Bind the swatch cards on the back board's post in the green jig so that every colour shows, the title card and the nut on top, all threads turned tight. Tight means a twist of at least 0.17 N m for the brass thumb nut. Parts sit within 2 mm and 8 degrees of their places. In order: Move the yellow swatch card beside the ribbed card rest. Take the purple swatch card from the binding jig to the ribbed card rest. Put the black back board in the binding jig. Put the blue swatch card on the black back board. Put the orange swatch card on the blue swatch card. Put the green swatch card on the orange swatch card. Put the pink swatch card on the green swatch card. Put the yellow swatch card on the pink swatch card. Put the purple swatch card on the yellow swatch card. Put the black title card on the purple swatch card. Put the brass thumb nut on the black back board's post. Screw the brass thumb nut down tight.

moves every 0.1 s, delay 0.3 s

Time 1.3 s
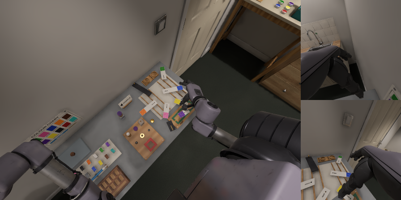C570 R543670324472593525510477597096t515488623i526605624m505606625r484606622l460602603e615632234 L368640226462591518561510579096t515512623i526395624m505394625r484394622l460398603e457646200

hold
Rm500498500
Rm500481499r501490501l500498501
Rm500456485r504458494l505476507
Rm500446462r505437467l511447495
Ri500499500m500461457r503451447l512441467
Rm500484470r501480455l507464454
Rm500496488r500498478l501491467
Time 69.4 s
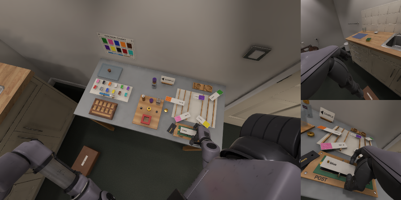C569 R566716281479598505540503592018t516523609i523568609m505545563r488543557l472541551e605618205 L368637229462591518560510579096t515512623i526395624m505394625r484394622l460398603e456644204

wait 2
R500503500
R500505500
R500505500
R500503500
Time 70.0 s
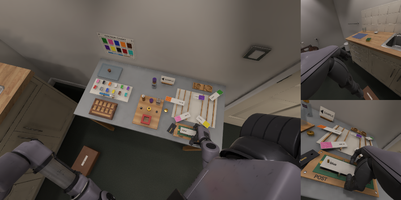C569 R567716281479598505540504592018t516523609i523568609m505545563r488543557l472541551e605618206 L368637229462591518560510579096t515512623i526395624m505394625r484394622l460398603e456644204

R500502500
hold
hold
hold
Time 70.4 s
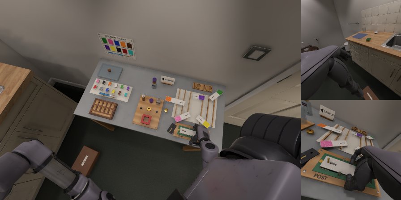C569 R567718281479598505540504592018t516523609i523568609m505545563r488543557l472541551e604619206 L368637229462591518560510579096t515512623i526395624m505394625r484394622l460398603e456644204

Rt500502499i500497499
R500501500t499500500i500499500
Rt500499500i500501500
hold
Rt500498500i500502500
Rt500498500i500502500
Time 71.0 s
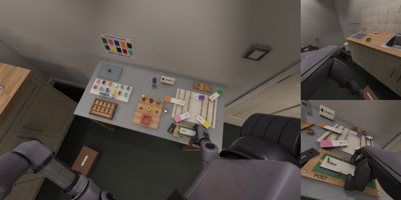C569 R567719281479598505540504592018t515523609i523568610m505545563r488543557l472541551e604619207 L368637229462591518560510579096t515512623i526395624m505394625r484394622l460398603e456644204

Rt500495500i500506500m500499504r500498504l500498503
Ri500506500m500500506r500498506l501498505
R500499500t500501500i500501500m500500506r500498507l501498506
R500495500t500499500i500502500m500500506r500499505
R500490500500499500500i500502500m500499505l500499503
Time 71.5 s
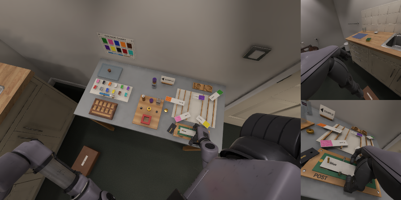C569 R567719281479598505540504592025t515518609i523573610m505544565r488542559l472539553e604619207 L368637229462591518560510579096t515512623i526395624m505394625r484394622l460398603e456644204

R498483504500494500500
R496479509500487500500m500500502r500500501
R493479516500477499500
R491482521500469499500
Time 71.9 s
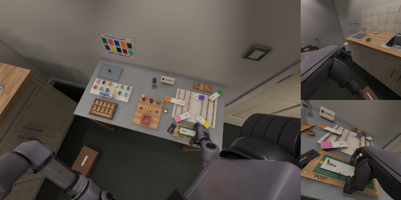C569 R567716281479598505539504592027t515517609i524576610m505543573r489540565l473537559e605618206 L368637229462591518560510579096t515512623i526395624m505394625r484394622l460398603e456644204

R489488524501465499500
R489494525501464499500
R489499524501464499500
R489500525501463499500
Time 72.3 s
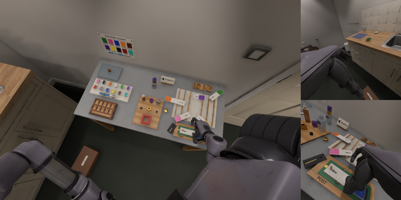C569 R563708287480598498505504600028t515517609i524576610m505544574r489540566l473537559e612615210 L368637229462591518560510579096t515512623i526395624m505394625r484394622l460398603e456644204

R489500523501464499500
R488499524501464500500
R488500523500464500500
R489500523500464499500
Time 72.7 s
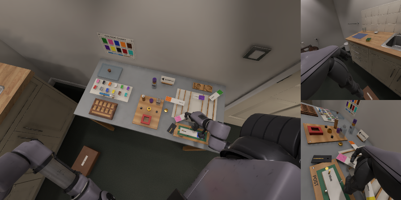C569 R559708297484598490456502590028t515517609i524576610m505544574r489540566l473537559e623616227 L368637229462591518560510579096t515512623i526395624m505394625r484394622l460398603e456644204

R489500523501464499500
R489500523501463500500
R489500523500464500500
R489500523500464500500
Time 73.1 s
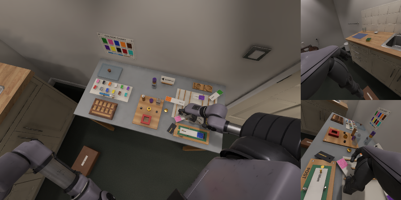C569 R554708306492598484418502557028t515517609i524576610m505544574r489540566l473537559e630615253 L368637229462591518560510579096t515512623i526395624m505394625r484394622l460398603e456644204

R488499523500464500500
R488500522500464500500
R488500522500464501500
R488500522500464501500
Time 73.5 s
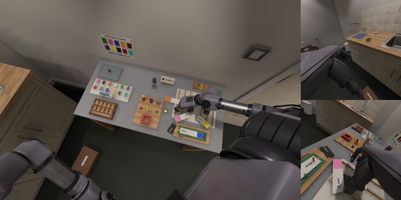C568 R550708316500599484400502510028t515517609i524576610m505544574r489540566l473537559e627615277 L368637229462591518560510579096t515512623i526395624m505394625r484394622l460398603e456644204

R489500522500464501500
R489501521501464500500
R489503522501464500500
R488505521500465500500
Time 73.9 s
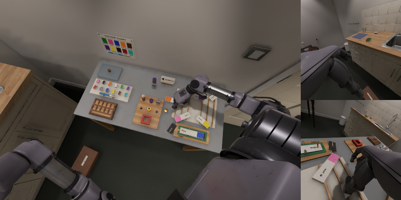C569 R546707325506599486408500460028t515517609i524576610m505544574r489540566l473537559e614625288 L368637229462591518560510579096t515512623i526395624m505394625r484394622l460398603e456644204

R490505517500471500500
R493504511500480499500
R498503506500488498500
R499502502500494499500
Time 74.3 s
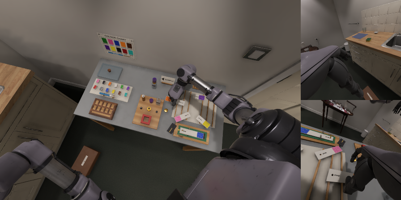C569 R541708334510599491439499421028t515517609i524576610m505544574r489540566l473537559e591637294 L367637229462591518560510579096t515512623i526395624m505394625r484394622l460398603e456644204

R499501501
hold
hold
hold
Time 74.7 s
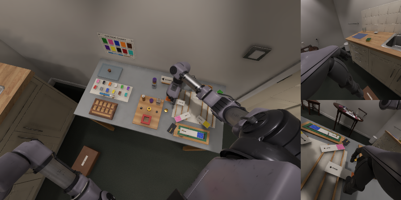C569 R540709337512599493452500412028t515517609i524576610m505544574r489540566l473537559e580640296 L368637229462591518560510579096t515512623i526395624m505394625r484394622l460398603e456644204

R499507500
R498515500
R497521500
R499522500
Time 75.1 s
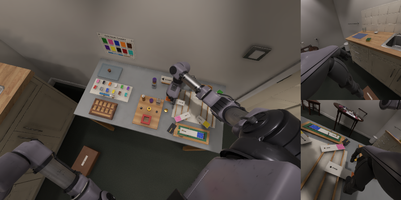C569 R540709337512599493452500412028t515517609i524576610m505544574r489540566l473537559e580640296 L368637229462591518560510579096t515512623i526395624m505394625r484394622l460398603e456644204

R500518500501500499500
R501511500
R501505500
hold
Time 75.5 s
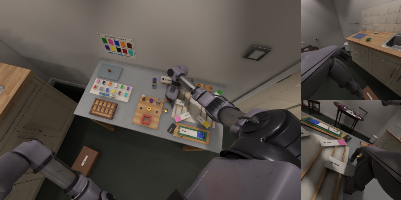C569 R539718337512599493452500412028t515517609i524576610m505544574r489540566l473537559e574641296 L368637229462591518560510579096t515512623i526395624m505394625r484394622l460398603e456644204

hold
Rt500504500i500498500
Rt500507500i499495500
hold
Ri499495500
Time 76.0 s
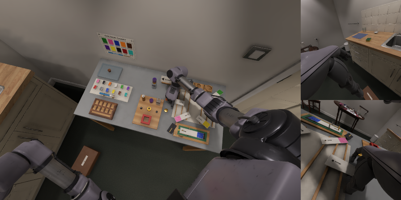C569 R540720337513599494452501412028t515517609i524576610m505544574r489540566l473537559e572642296 L368637229462591518560510579096t515512623i526395624m505394625r484394622l460398603e456644204

Ri499495500
Rt500501500i499495500
Rt500499499i500498499
Rt501502498i500497498m500500498r500500498l500500499
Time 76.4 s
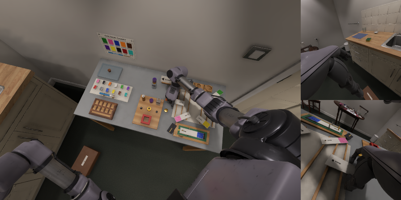C569 R540720337513599494452501412019t515523609i523571610m505544574r489540566l473537559e572642296 L368637229462591518560510579096t515512623i526395624m505394625r484394622l460398603e456644204

Rm500500497r500500497l500500498
Rt501504499i500496499m500500497r500500497
Rt500504499m500500497r500500497l500501498
Rt500505499i499494499m500500497l500501498
Rt500506499m500500497r500501498
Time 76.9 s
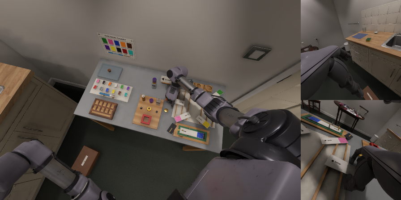C569 R540720337513599494452501412018t516523608i523568609m505544572r489540564l473537558e572642296 L368637229462591518560510579096t515512623i526395624m505394625r484394622l460398603e456644204

Rt500507499i499493498m500500497r500501498l500500498
R500496500
R500489499500501500500t501508498i500492497m500501498r500501498l500501498
R502478493500506501500t501510497i499490496m500501498r500501498l500501498
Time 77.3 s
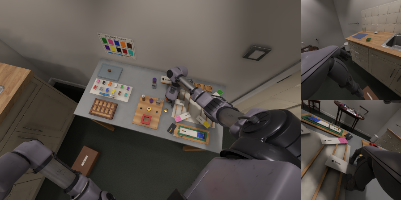C569 R540719337513599494452501412018t515523608i523568610m505544569r489541561l473538556e572642296 L368637229462591518560510579096t515512623i526395624m505394625r484394622l460398603e456644204

R504471486500513501500
R508476474500523501500t502511496i499489495m500500498r500500498l500501498
R508485464500530502500
R510493457501535502500
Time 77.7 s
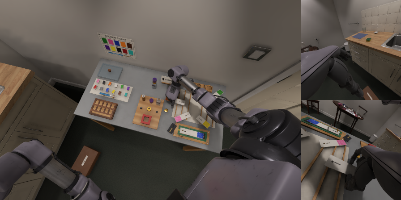C569 R539715336512599494449501414018t515523609i523568610m505545566r488542558l473539553e577641295 L367637229462591518560510579096t515512623i526395624m505394625r484394622l460398603e456644204

R509497456501537502500
R509499456501537502500
R509498456501537503500
R509495456502537502500
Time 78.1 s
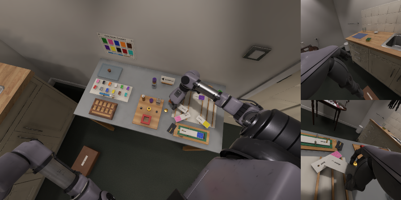C569 R542708325509599492425501434018t515523609i523568610m505545564r488542557l472540551e605633287 L368637229462591518560510579096t515512623i526395624m505394625r484394622l460398603e456644204

R509492457502536502500
R506492465502530502500
R505494474502522501500
R503497487501512500500
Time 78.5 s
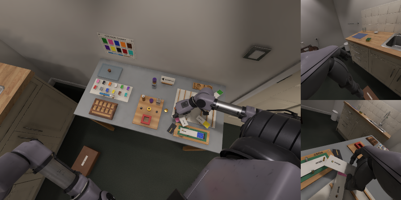C568 R546707305502600491401501486018t515523609i523568610m505545564r488542557l472540551e625620272 L368637229462591518560510579096t515512623i526395624m505394625r484394622l460398603e456644204

R501499496
hold
hold
B500500499
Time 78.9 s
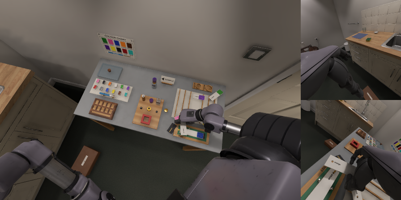C569 R548704294498600493402499519018t515523609i523568610m505545564r488542557l472540551e629616252 L368637229462591518560510579096t515512623i526395624m505394625r484394622l460398603e456644204

B503501492
B508503480
B515505464
B521506450
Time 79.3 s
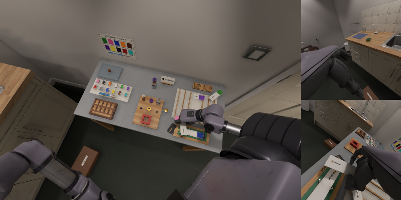C569 R548704294498600493402499519018t515523609i523568610m505545564r488542557l472540551e629616252 L368637229462591518560510579096t515512623i526395624m505394625r484394622l460398603e456644204

B526507438
B529508430
B531508425
B532508422
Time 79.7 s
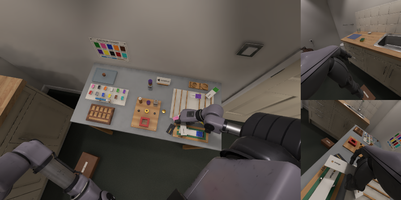C569 R553705291498600493402499521018t515523609i523568610m505545564r488542557l472540551e633617247 L371638230462591518562510578096t515512623i526395624m505394625r484394622l460398603e459645203

R500500500 B532508423
B529508428
B526507436
B521506448
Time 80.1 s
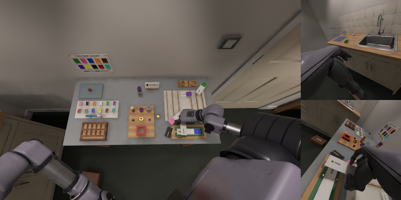C569 R557706289498600493403499522018t515523609i523568610m505545564r488542557l472540551e637618244 L374639230463591519563510577096t515512623i526395624m505394625r484394622l460398603e462645202

B516505461
B510503476
hold
hold
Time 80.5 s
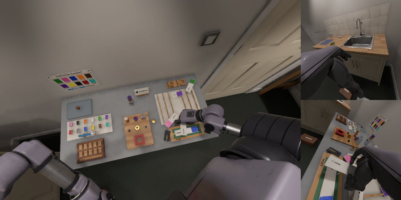C569 R550704287498600493402499521018t515523609i523568610m505545564r488542557l472540551e630617243 L368638226462591518562510578096t515512623i526395624m505394625r484394622l460398603e456644199

hold
hold
hold
R500495500
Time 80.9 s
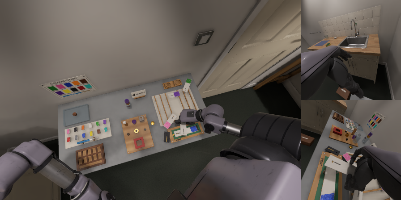C569 R552704291498600493402499519018t515523609i523568610m505545564r488542557l472540551e633616248 L371637226462591517560510579096t515512623i526395624m505394625r484394622l460398603e460643200

R500491500500501500500
R501488499500505500500
R502490496501511500500
R504497493501520500500
